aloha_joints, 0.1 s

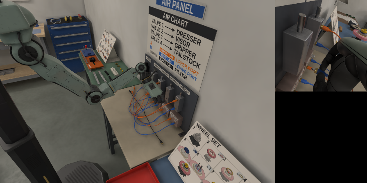R joints 20 29 83 -44 -96 90, 626 -353 160, 23 -20 -95, -43 -90 8, 0, tips 23 42 128, 25 67 131, 8 53 77, -14 51 69. Torso joints 744. Base. Camera -123 -789 889, 61 52 -60, 65 -76 1
[0.343, 0.508, 1.441, -0.760, -1.678, 1.567, 0.00, 0.023, 0.042, 0.128, 0.025, 0.067, 0.131, 0.008, 0.053, 0.077, -0.014, 0.051, 0.069, 0.744, 0.000, 0.000, 0.000]

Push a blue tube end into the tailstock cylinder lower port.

[0.339, 0.539, 1.386, -0.767, -1.673, 1.617, 0.00, 0.024, 0.050, 0.125, 0.026, 0.060, 0.127, 0.008, 0.054, 0.076, -0.014, 0.052, 0.068, 0.744, 0.000, 0.000, 0.000]
